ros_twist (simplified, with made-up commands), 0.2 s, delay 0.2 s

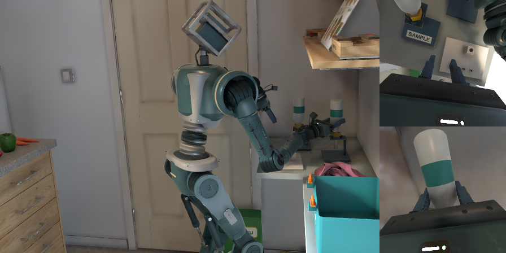R 634 -153 184, 96 -9 25, -10 -100 0, 55. L 429 64 177, 40 -28 -87, -57 -82 0, 36. Base. Camera -775 -1599 675, 40 89 -24, 90 -42 -6

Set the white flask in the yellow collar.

right_twist: {linear: {x: -0.001, y: 0.003, z: -0.017}, angular: {x: 0.00, y: 0.00, z: 0.00}}
right_gripper: {position: 0.052}
left_twist: {linear: {x: 0.000, y: 0.000, z: 0.000}, angular: {x: 0.00, y: 0.00, z: 0.00}}
left_gripper: {position: 0.036}
cmd_vel: {linear: {x: 0.000, y: 0.000}, angular: {z: 0.00}}
